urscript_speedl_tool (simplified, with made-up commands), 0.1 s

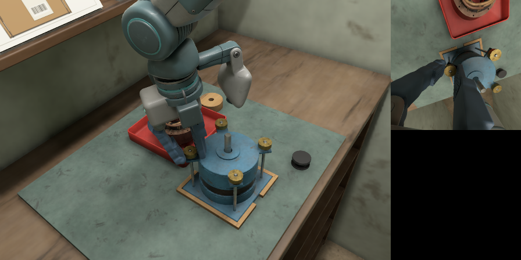R -23 423 422, 13 99 5, 95 -14 29, 23. Camera 545, -4 66 75, 100 6 0

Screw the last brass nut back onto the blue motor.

speedl(in_tool([-0.025, -0.005, -0.001, -0.04, -0.31, 2.13]), a=5)
rq_move(254)
